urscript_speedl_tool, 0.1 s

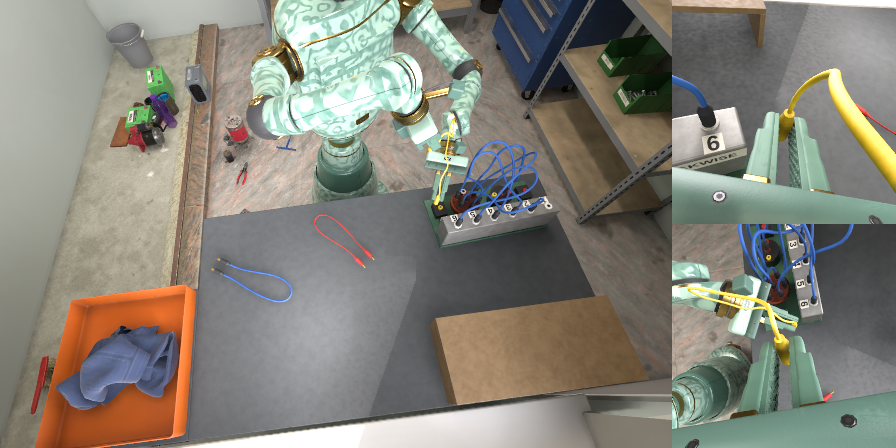R 171 584 490, 49 87 10, 21 0 -98, 11. L 234 842 505, -24 53 -82, -96 1 28, 10. Base. Camera 1028, -6 89 45, 100 7 0

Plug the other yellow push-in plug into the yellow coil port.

speedl(in_tool([-0.145, -0.035, 0.085, 0.02, 0.05, 0.02]), a=5) # right
rq_move(254) # right
speedl(in_tool([0.200, 0.000, -0.172, 0.66, -0.30, -0.42]), a=5) # left
rq_move(254) # left
set_base([0.000, 0.000, 0.00])
